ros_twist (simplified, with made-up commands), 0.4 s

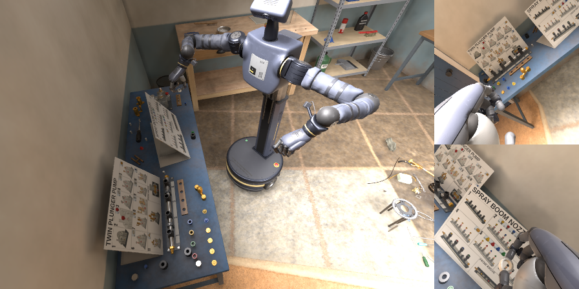R 512 -239 1123, 4 12 -99, 100 -9 3, 10, tips 18 29 107, 18 63 108, 6 45 62, -10 43 56, -22 42 51. L 420 460 1153, 0 0 -100, -88 48 -1, 23, tips 17 -21 106, 16 -73 108, 6 -44 74, -10 -40 66, -21 -39 60. Base. Camera 959 706 1860, -38 -51 -77, -78 63 -4

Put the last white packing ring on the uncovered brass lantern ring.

right_twist: {linear: {x: -0.002, y: -0.001, z: -0.001}, angular: {x: 0.01, y: 0.00, z: 0.00}}
right_gripper: {position: 0.000}
right_thumb: {thumb_x: 0.000, thumb_y: 0.000, thumb_z: 0.000}
right_index: {index_x: 0.000, index_y: 0.000, index_z: 0.000}
right_middle: {middle_x: 0.000, middle_y: 0.000, middle_z: 0.000}
right_ring: {ring_x: 0.000, ring_y: 0.000, ring_z: 0.000}
right_little: {little_x: 0.000, little_y: 0.000, little_z: 0.000}
left_twist: {linear: {x: 0.000, y: 0.000, z: 0.000}, angular: {x: 0.00, y: 0.00, z: 0.00}}
left_gripper: {position: 0.023}
left_thumb: {thumb_x: 0.000, thumb_y: 0.000, thumb_z: 0.000}
left_index: {index_x: 0.000, index_y: 0.000, index_z: 0.000}
left_middle: {middle_x: 0.000, middle_y: 0.000, middle_z: 0.000}
left_ring: {ring_x: 0.000, ring_y: 0.000, ring_z: 0.000}
left_little: {little_x: 0.000, little_y: 0.000, little_z: 0.000}
cmd_vel: {linear: {x: 0.288, y: -0.023}, angular: {z: -0.408}}
